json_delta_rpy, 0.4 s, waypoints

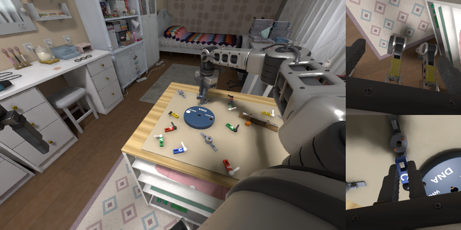R 503 -512 66, 0 -1 -100, -100 7 0, 14. L 378 142 228, 0 0 -100, 0 -100 0, 110. Base. Head -34 41. Camera 109 -48 442, 62 -43 -66, -57 -82 0

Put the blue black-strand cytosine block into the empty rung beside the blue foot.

{"right": {"position": {"x": 0.9, "y": 1.7, "z": 0.1}, "rotation": {"roll": 0.0, "pitch": 0.0, "yaw": 1.0}, "grip": 0.08}, "base": {"forward": -0.3, "left": 0.0, "turn_left": 0.0}, "head": {"pan": 0.1, "tilt": 0.0}}
